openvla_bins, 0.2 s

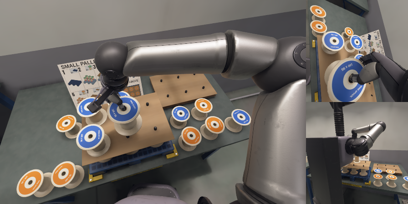R -108 17 442, 26 68 69, -73 -32 60, 18, tips 12 21 105, 18 53 105, 3 49 105, -11 46 102. Base. Camera 757, 0 -57 -82

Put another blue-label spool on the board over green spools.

123 136 140 128 124 122 9 128 128 128 128 128 128 128 128 128 128 128 128 128 128 128
